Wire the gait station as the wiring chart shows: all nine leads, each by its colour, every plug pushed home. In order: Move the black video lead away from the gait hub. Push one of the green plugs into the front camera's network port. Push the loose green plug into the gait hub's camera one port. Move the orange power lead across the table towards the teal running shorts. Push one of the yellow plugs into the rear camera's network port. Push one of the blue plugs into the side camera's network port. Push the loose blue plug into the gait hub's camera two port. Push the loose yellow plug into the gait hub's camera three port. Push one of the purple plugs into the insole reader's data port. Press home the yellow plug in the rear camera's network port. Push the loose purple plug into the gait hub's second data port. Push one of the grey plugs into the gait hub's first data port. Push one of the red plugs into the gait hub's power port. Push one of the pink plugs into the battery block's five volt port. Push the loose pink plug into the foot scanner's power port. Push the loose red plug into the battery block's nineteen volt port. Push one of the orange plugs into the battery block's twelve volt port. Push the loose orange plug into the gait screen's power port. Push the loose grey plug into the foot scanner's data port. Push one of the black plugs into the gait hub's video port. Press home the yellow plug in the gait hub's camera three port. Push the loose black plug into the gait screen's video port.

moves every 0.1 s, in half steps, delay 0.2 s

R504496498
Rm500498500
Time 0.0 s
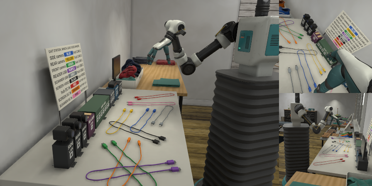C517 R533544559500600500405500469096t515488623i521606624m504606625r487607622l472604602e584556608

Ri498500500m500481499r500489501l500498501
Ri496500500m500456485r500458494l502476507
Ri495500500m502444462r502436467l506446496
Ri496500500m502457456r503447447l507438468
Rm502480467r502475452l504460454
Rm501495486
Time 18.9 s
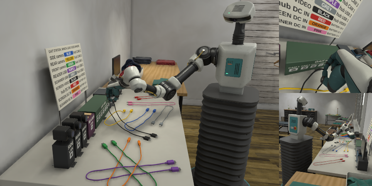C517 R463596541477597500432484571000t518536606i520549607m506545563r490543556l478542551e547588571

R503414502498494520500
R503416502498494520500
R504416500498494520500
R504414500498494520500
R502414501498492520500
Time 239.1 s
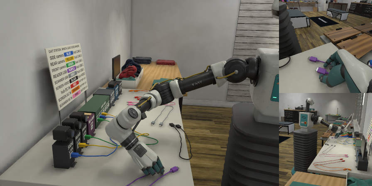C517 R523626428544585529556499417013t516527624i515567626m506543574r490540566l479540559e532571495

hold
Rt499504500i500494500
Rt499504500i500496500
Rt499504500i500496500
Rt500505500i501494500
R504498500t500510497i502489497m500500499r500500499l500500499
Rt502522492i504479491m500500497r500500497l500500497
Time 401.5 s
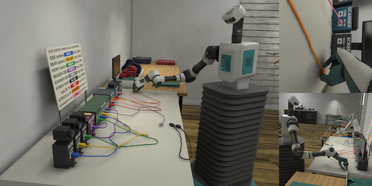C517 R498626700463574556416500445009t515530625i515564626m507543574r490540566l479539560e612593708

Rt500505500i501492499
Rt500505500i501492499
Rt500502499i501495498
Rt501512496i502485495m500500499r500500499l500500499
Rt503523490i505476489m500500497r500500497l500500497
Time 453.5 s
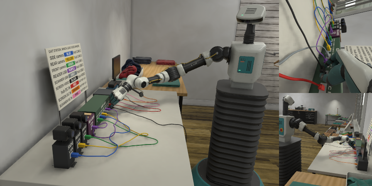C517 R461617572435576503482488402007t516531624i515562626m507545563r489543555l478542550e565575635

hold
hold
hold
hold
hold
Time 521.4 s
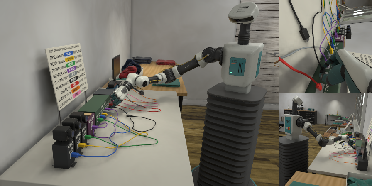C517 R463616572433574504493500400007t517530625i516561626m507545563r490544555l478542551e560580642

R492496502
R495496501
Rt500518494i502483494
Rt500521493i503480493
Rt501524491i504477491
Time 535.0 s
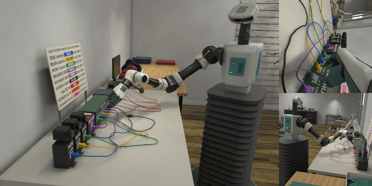C517 R463607546434575501497499400013t516527624i515567625m506542571r490540564l479539558e558589616

R481538496r500500501
R493526505501502503500
R500510504m500501501
hold
hold
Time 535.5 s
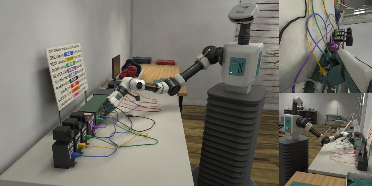C517 R457616542433574505492500400013t516527624i515567625m506543573r490540566l479539560e559589600

Rt500504500i500496500
hold
Rt499504500
Rt499503500i500496500
Rt499503500i500496500
Rt500503500i500496500
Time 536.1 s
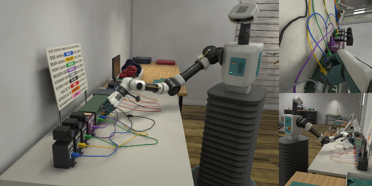C517 R457617542433574505492500400008t516530624i516563625m506543574r490540566l479539560e559589600

Rt500498500i500496500
Ri501496500
Rt501509497i502492497l500500499
Rt502524492i504480491m500500497r500500497l500500497
Rt504535485i506470483l501500497
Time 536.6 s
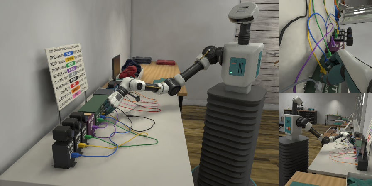C517 R457616542433574505492500400006t515530624i516558626m506544574r490540566l479539560e559589600

Rt504534484i505469482m500500497r500500497
Rm500500497r500500497l501501498
Rm500500497l501501498
Rm500500497r500500497l500500498
Rm500500497r500500497l500500498
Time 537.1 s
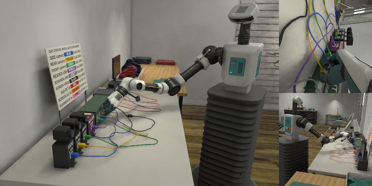C517 R457617542433574505492500400002t515534624i517557625m506544570r490540562l479539556e559589600

hold
Rm500500497r500501497l500501498
hold
R502496501500498500500m500500497l500501498
R499496502500496500500
R497496505500494500500m500501498r499501499l500501499
R494496506500494500500
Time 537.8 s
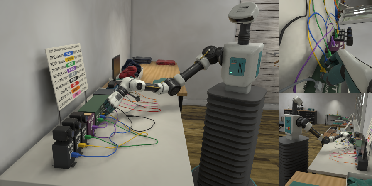C517 R457617542433574505492500400002t515534623i517557625m506544565r490541557l479541552e559589600

R492496507500494500500
R490498506499494502500t503532485r500502499
R492498507
R492498507
R490498506502500501500
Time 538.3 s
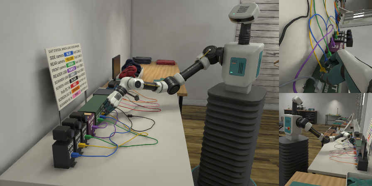C517 R457616542433575501498500400002t517534623i517557625m506545563r490542556l478542551e558588601

hold
R493498505
hold
hold
R497498505502504501500
R502498504502512501500
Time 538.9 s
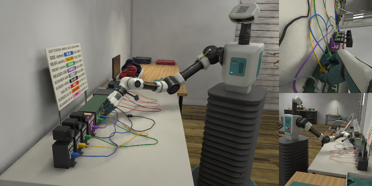C517 R456616542434575501498500400002t517534623i517557625m506545563r490543556l478542551e558587601

R503496502501512503500
hold
R502496504
hold
Rt503529488i505471485
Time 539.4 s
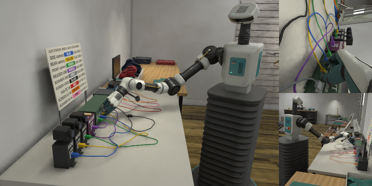C517 R457616542433574505492500400002t515534623i517558625m506545563r490543556l478542551e559589601

R501496503t501514496i502486495
R499496502t500499500i500501500
Rt500498500i500503500
R499494502t500497500i499504500
R502492501i500502500
R506490501
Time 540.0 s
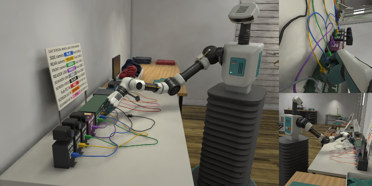C517 R457616542433574505492500400006t515532624i517560625m506545563r490543556l478542551e559589600

R515480502t500499500i500501500m500499503r500498502l500499502
R527468501t500499500i499502500m500500504r500499504l501498503
R545458505m500499504r500497504l501498506
R565454512497500501500m500499507r500499506l500499504
R579466531496500502500i499501500m500499506r500500504
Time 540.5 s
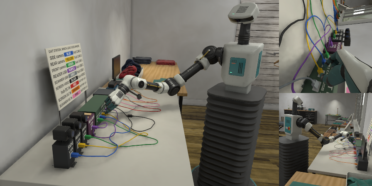C517 R460612543433574505492500400009t515530624i516563625m506544566r490542559l478540553e560590603

R586490551m500501504r500500504l500500502
R586510563500500500500m500500502
R579520563503502499500m500500502r500500502
R570528551504502498500m500500502r500500502l501500501
R559536538502500497500
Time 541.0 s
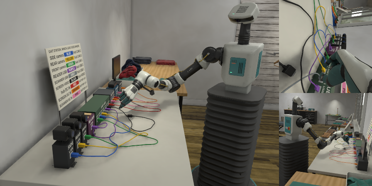C517 R480609554432573504492498400009t515530624i515565625m507543572r490541564l478540558e565593629

R540538523l500500501
R522536510
R510524503
R504510500501500498500
hold
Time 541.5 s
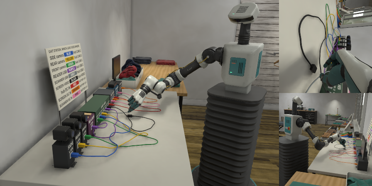C517 R491618561433574505492500400009t515530624i515565625m507544574r490541566l478540559e569588647

hold
R504504500500496500500t500496500i500503500
R509514500500494500500t500495500i500504500
R509520500500494500500
R510522499500494500500m500500501
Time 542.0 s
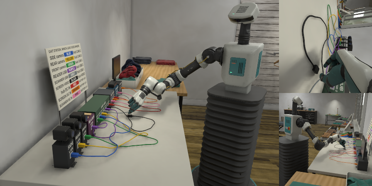C517 R492621561433574504494500400013t515527624i515567625m507544574r490541566l478540559e571589648

R505520499
R503516499
R503508499
hold
hold
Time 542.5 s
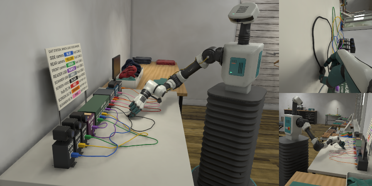C517 R493626561433574502497500400016t515525624i515569625m507544575r490541566l478540559e573592647

hold
Rt500504500i500496500
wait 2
Rt500503500i500495500
hold
Rt500503500i501495500
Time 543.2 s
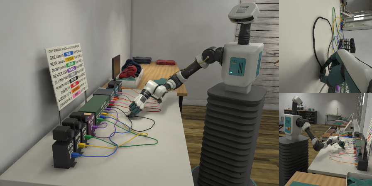C517 R493626561433574502497500400011t515528624i515566625m507544575r490541566l478540559e573592647

Ri501494500
Rt500504499i501493498m500500499
Rt502516495i503482493m500500497r500500497l501500498
Rt503527489i505472487
R502494501t504531487i506471486m500500497r500500497l501500497
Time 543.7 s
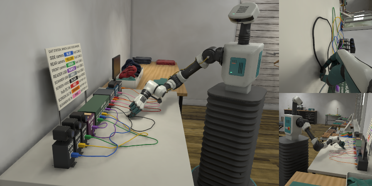C517 R493626561433574502497500400009t515530624i515563626m507544575r490541566l478540559e573592647

R500470500504494500500i506471486m500500497r500500497
R498444499510486499500t503527489i504473488m500500497r500500497l501500498
R489426499514476496500t502522492i504478491m500500497r500500497l500500498
R479426500516468496500t502519494i503480493m500500497r500500497l500500498
R461438501512470500500t502516495i503483494m500500497l500500498
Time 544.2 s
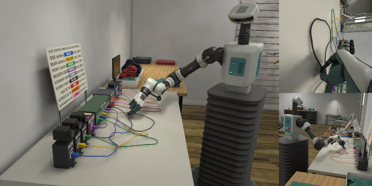C517 R492619561434575501503505400006t515531624i516561625m507544569r490540561l479540555e566582650

R452456500503480502500t502519493i503480492m500500497r500501497l500501498
R469476498499490502500t503523492i504477491m500500497l500501498
R489488499t502515495i503484494m500500497r500501498l500501498
Rt502513496i503486495r499501498
Ri502486495m500501498l500501499
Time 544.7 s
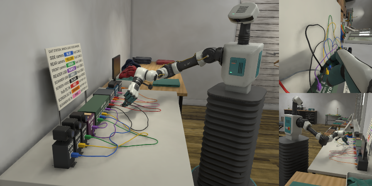C517 R484608561434575494522511403006t515531624i515561625m507544565r490541558l479540552e558573648

Rr499501499
B500500497
B498498487
B496496472
B494495458
